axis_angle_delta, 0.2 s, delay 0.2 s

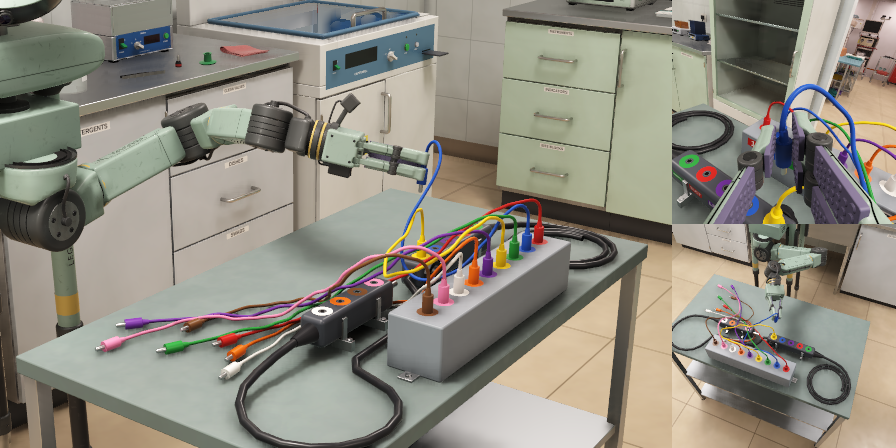R 774 314 1065, 87 45 -19, 49 -86 17, 14. Base. Camera 1684 -1161 1576, -55 76 -33, 81 59 1

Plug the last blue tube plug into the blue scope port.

position: 0.5 3.5 -7.7; rotation: 0.55 -0.06 -0.84 16.7; gripper: 0.0
base: 0.0 0.0 0.0
